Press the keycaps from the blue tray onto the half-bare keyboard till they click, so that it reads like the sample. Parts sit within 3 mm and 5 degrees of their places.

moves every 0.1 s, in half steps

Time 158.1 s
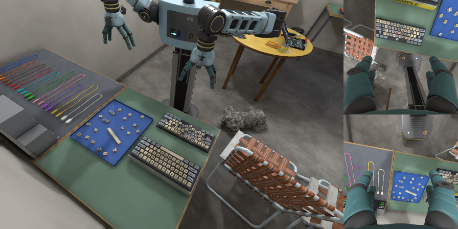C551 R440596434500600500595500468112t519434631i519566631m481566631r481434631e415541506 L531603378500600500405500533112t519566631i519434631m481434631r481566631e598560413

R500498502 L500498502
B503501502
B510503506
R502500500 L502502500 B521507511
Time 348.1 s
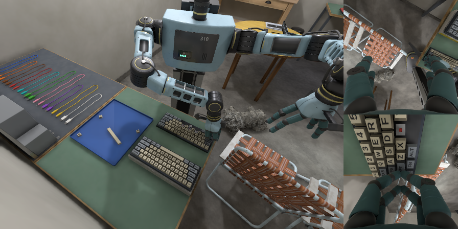C551 R559665348522597487549500587000t518494631i519507631m481506631r481495631e475596375 L602603320500600500401500513112t519566631i519434631m481434631r481566631e639566384

R498522501t500510495i500484492m500484492r500516491
R498518501t500512494i500482491m500482490r500518490
R498506501t500513494i500480490m500480489r500520489
R497494502t500515493i500478488m500478487r500522487
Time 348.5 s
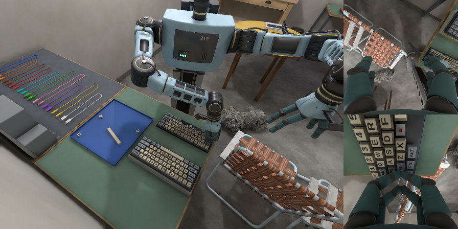C551 R559666348522597487549500587000t518494630i519507630m481506631r481495631e475596375 L602603320500600500401500513112t519566631i519434631m481434631r481566631e639566384

R497484502t500516492i500477487m500477486r500523486
R497476502
R498476504t500513493i500478488m500479488r500521488
Rt500513493i500478487m500477486r500523486
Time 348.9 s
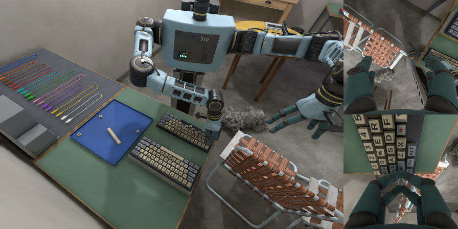C551 R559663348522597487549500587000t518496630i519506630m481505631r481495631e474595375 L602603319500600500401500513112t519566631i519434631m481434631r481566631e639566384

hold
hold
hold
hold
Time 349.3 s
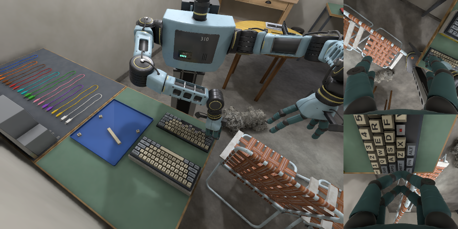C551 R559663348522597487549500587000t518496630i519506630m481505631r481495631e474594375 L602603319500600500401500513112t519566631i519434631m481434631r481566631e639566384

R483492506500492500500t500511494i500480489m500480488r500520488
R461486512500480500500t500502498i500491495m500492494r500508494
R425484523500462500500t500492500i500505499m500506499r500494499
R391486529500448500500t500488502i500510501m500511501r500489501
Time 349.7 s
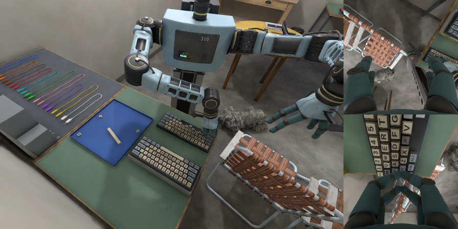C551 R553661349524597489540500592000t518493630i519507630m481507630r481494630e467593375 L602603319500600500401500513112t519566631i519434631m481434631r481566631e639566384

R360488537500434500500t500490501r500490501
R343490543503424501500
R333492546503418501500t500499500m500503500e361488557
R329494547501416502500i500501500r500499500e368488572
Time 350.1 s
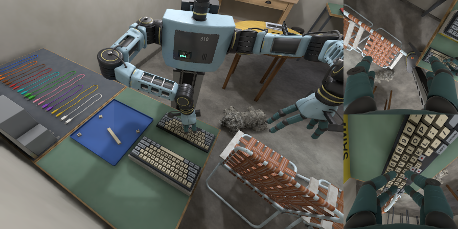C551 R527659356526597500497501600016t518484631i519516631m481516631r481484631e442591382 L602603319500600500401500513112t519566631i519434631m481434631r481566631e639566384

R327496548501416502500m500499500e379488582
R326498546501416502500i500499500m500499500e390490592
R325500547503416501500t500501500r500501500e405488594
R324500545503416501500
